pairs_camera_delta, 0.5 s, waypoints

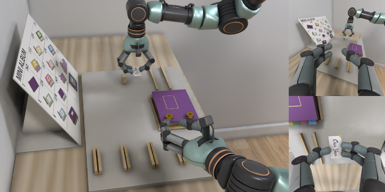R -33 -89 1247, -4 81 59, -98 7 -16, 22, tips 0 -22 130, 12 16 131, -12 16 131. L 71 68 777, -46 -36 81, 89 -25 39, 23, tips 0 21 145, 12 -20 146, -12 -19 146. Base. Camera 1554, 3 -81 -59

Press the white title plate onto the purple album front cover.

R: position x=+102 y=+64 z=-70 rotation rx=-0.4 ry=+0.5 rz=-0.7 grip=-15 thumb thumb_x=+0 thumb_y=+6 thumb_z=-3 index index_x=+0 index_y=-5 index_z=-2 middle middle_x=+0 middle_y=-5 middle_z=-2 | L: position x=+0 y=+1 z=+0 rotation rx=+0.1 ry=-0.1 rz=-0.1 grip=+1 thumb thumb_x=+0 thumb_y=+0 thumb_z=+0 index index_x=+0 index_y=+0 index_z=+0 middle middle_x=+0 middle_y=+0 middle_z=+0 | base forward=+0 left=+0 turn_left=+0.0
